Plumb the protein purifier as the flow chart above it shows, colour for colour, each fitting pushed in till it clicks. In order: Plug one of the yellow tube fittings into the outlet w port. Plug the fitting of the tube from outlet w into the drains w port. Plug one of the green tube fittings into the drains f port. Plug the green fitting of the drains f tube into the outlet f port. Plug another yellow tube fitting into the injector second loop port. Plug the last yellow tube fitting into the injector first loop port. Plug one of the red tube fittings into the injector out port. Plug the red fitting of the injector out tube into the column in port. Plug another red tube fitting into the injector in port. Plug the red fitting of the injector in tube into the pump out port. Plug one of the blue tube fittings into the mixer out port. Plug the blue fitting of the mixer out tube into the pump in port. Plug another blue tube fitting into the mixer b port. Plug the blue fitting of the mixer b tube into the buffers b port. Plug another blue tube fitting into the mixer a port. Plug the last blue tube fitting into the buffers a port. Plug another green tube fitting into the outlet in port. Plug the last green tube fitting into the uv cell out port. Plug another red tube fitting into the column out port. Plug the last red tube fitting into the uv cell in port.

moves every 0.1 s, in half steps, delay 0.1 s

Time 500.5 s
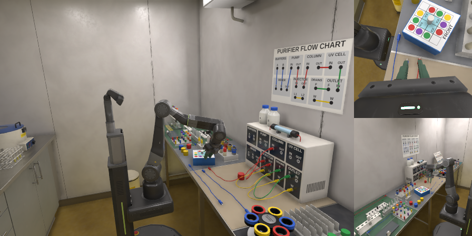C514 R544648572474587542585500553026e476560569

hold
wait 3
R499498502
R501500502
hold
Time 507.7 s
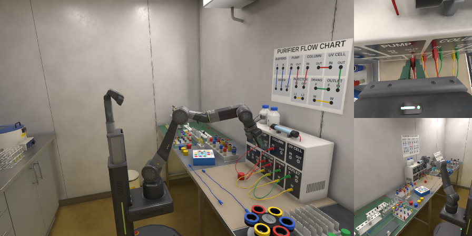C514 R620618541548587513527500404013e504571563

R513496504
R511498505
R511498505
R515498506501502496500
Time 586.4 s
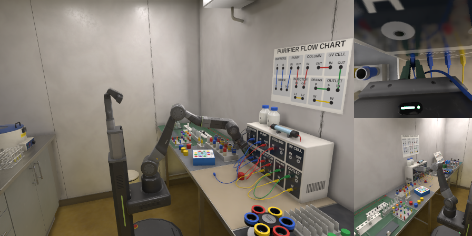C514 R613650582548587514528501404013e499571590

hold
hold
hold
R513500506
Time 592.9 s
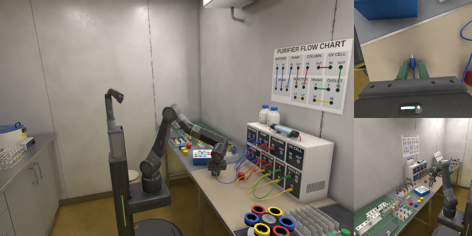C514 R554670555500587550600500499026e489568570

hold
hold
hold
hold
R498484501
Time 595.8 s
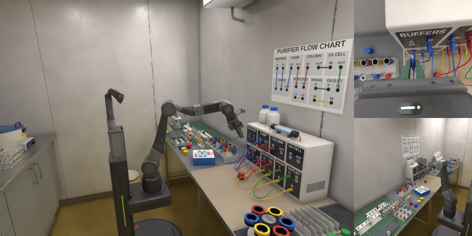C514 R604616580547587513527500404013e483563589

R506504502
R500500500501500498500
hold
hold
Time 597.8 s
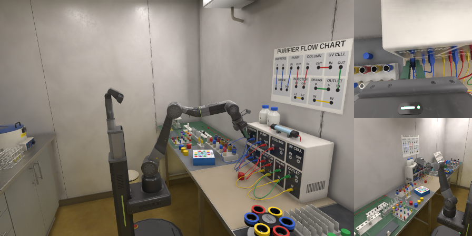C514 R611617581546588513526501404013e493568590

R519500505
R523500507
R527502508502500494500
R531502509502500492500
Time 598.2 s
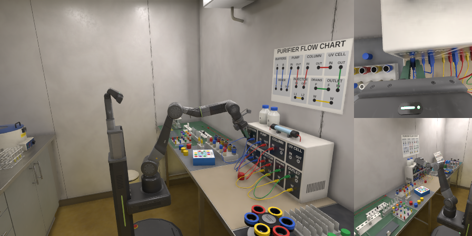C514 R612617582546588512526500403013e494568590

R533502507
R527502508
hold
hold
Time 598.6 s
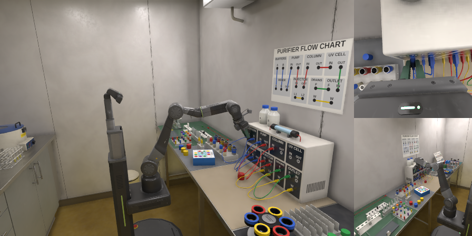C514 R613617582546588513526500403013e496569590

hold
R513502504
R500502500503500490510
R498502499
R498500499
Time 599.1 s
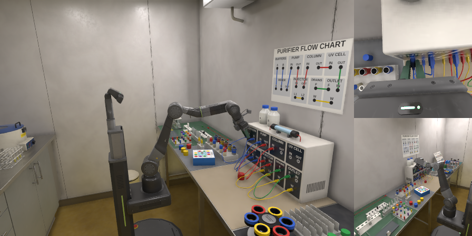C514 R613617582548587513526500403013e493567590

hold
hold
hold
hold
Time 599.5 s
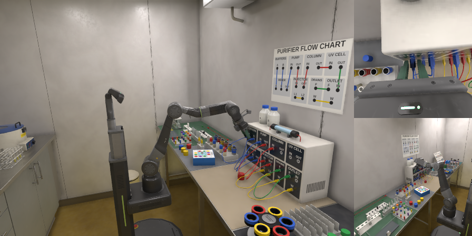C514 R613618582549586514526500403023e493567590

hold
hold
R490488499
R482478499
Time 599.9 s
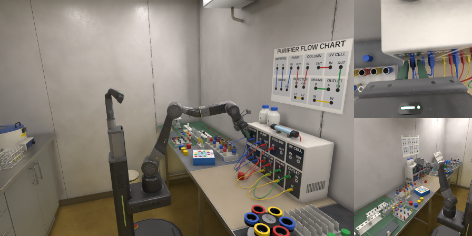C514 R613617582549586514526500403023e492567590

R466464501498504499500
R452458507500512500506
R435460523500522500500
R426470541500534500500
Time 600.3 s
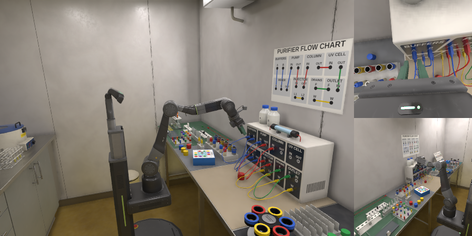C514 R605610582550586510520500402025e486564590

R422482561499546502500
R422492571499552502500
R424498578500556500500
R424498578500558500500
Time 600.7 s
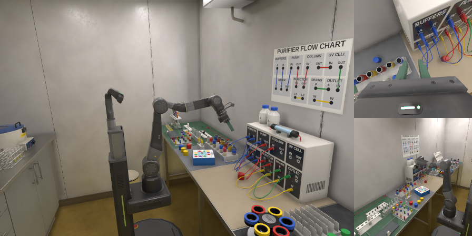C514 R589607595550586493486500401029e469559594

R422500578500558500500
R422500578502558501500
R424500578502558501500
R424500578501558502500
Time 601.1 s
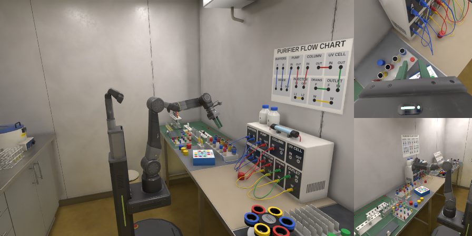C514 R570607614542586470441500419029e460558599

R426502577501558502500
R429500574502556501500
R439502562501546502500
R451500547501536502500
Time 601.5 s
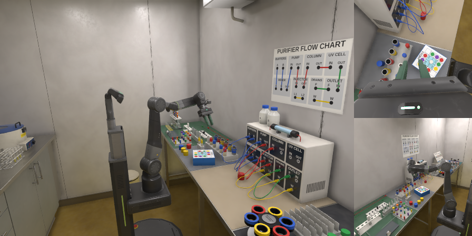C514 R556607628529586458417500445029e462559604

R471502529501524502500
R485500515502512501500
hold
hold
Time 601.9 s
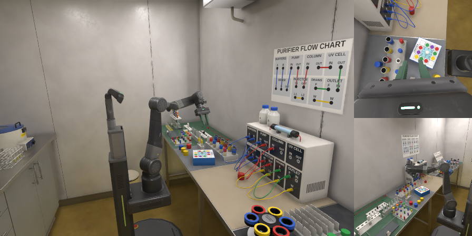C514 R551607634522586454410500457029e464560608

hold
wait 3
R501500498
hold
R499500498
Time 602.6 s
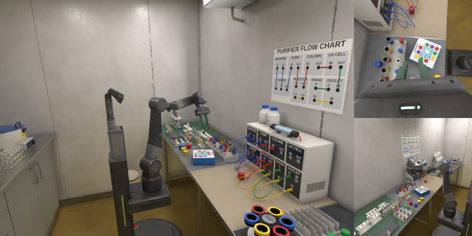C514 R551607634521586455410500457029e464560608

R499500498
hold
B500501500
B500506500
B501516500
B501527500
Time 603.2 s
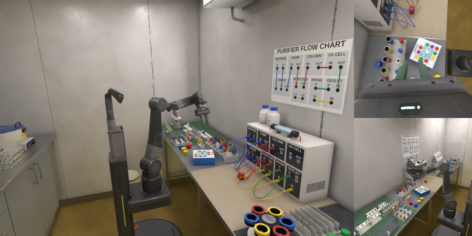C514 R551607634521587455410500457029e464560608

B501538500
B501547500
B502555500
B503561500
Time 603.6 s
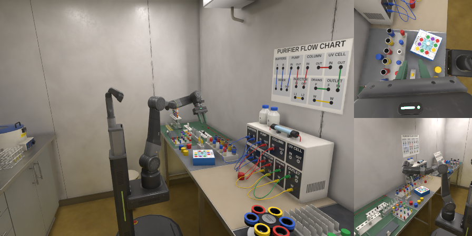C514 R547607649521587455410500457029e460560623

B503565500
B502567500
B502567500
B502565499
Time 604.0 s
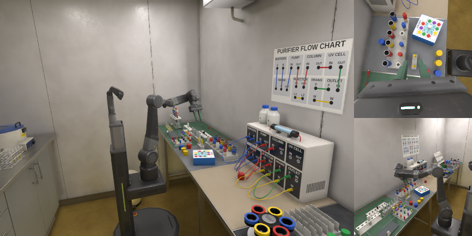C514 R540607676521587455410500457029e453560650

B502561499
B502555500
B502547500
B501538500
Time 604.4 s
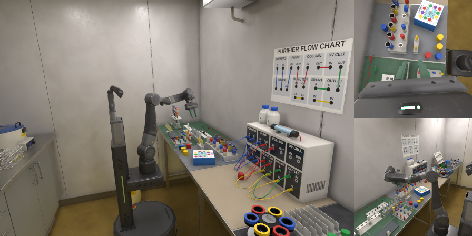C514 R533607702521586454410500457029e446560675

B501529500
B501518500
hold
hold
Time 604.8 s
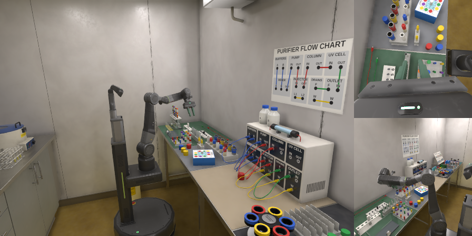C514 R530607715521586454410500457029e443560688

hold
hold
hold
hold
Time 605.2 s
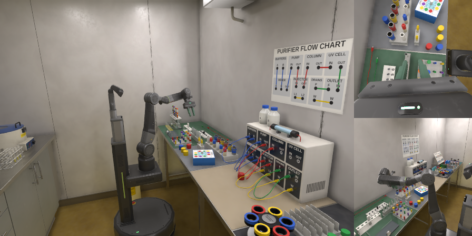C514 R530607714521586455410500457029e443560688

hold
R514504502500498500500
R533512507498494499500
R558522514498492499500
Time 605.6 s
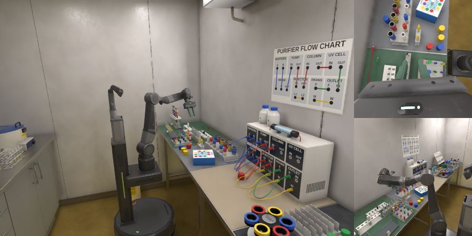C514 R532608715522586455410500456029e444560689

R578528520499488498500
R597536525497484497500
R605538525497484497500
R609540526497484497500
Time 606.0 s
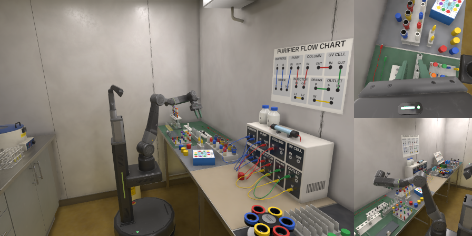C514 R550615720527585455415500448029e455564696

R609540526497482497500
R610540529497482497500
R609540526497484495500
R605542525497486495500
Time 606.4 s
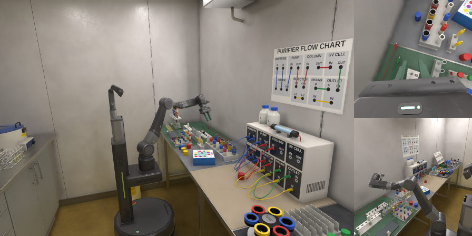C514 R574624726533584457421499438029e472575707

R597544523499488498500
R579556520502500501500
R556568514504514501500
R531578507506528502500
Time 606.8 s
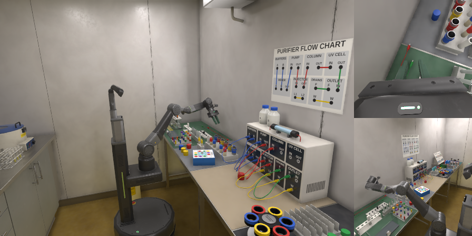C514 R593635731535584458423500436029e489590715

R514582502507534504500
R504574499505530504500
R499558498504522501500
R496534499504512501500
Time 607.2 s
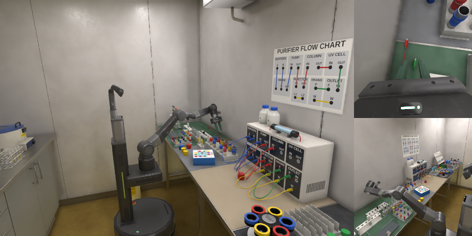C514 R597652732523586454411500454029e499605720

R498516499
hold
R499500498
hold
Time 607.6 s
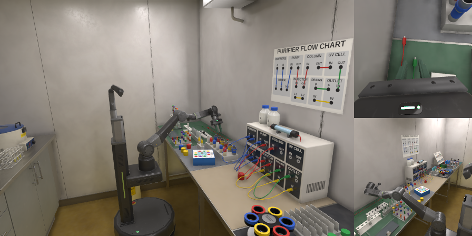C514 R597656732521587455410500457029e501607721

hold
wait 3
R497498497
hold
hold
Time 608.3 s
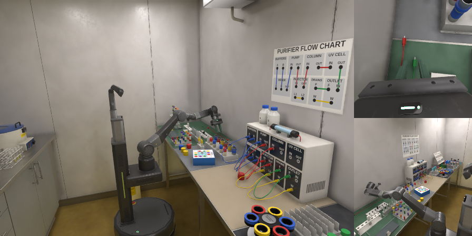C514 R596656732521587455410500457029e501606720

hold
R499512498
R497526495501502498500
R496540493
